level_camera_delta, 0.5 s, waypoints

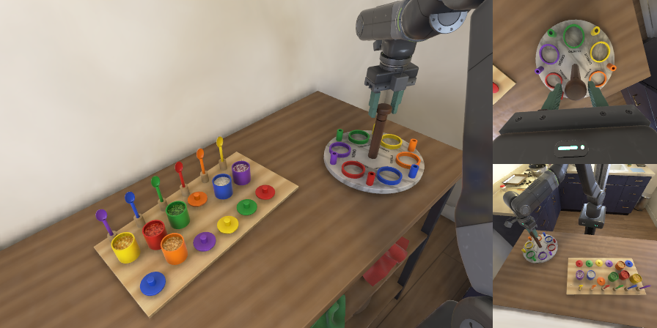R 333 453 736, 0 100 0, 98 0 21, 50. Base. Camera 631, -4 64 77, 100 7 0

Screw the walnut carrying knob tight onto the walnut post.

R502500500500495500500 B500500500
